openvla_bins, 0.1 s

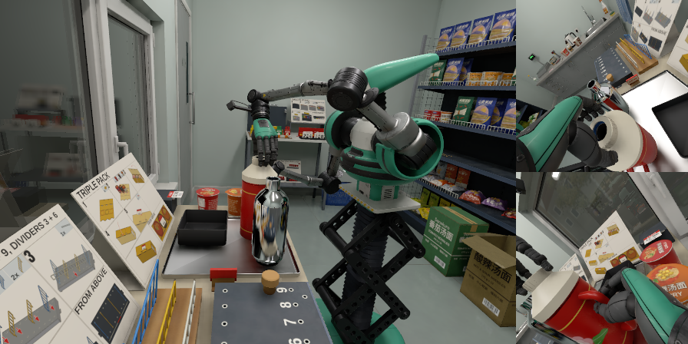R -5 50 1111, 8 41 -91, -99 -3 -10, 0, tips 15 39 125, 21 53 125, 4 54 126, -13 55 122, -27 60 109. L 4 -43 987, -5 96 28, -25 -29 92, 73, tips 15 -3 124, 21 -90 126, 4 -91 125, -13 -91 121, -27 -92 108. Base. Camera 519, 6 -96 -28

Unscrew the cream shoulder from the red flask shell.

128 128 128 128 128 128 0 128 128 128 128 128 128 128 128 128 128 128 128 128 128 128 128 127 129 125 168 139 191 128 128 128 128 128 128 128 128 128 128 128 128 128 128 128 128 128 128
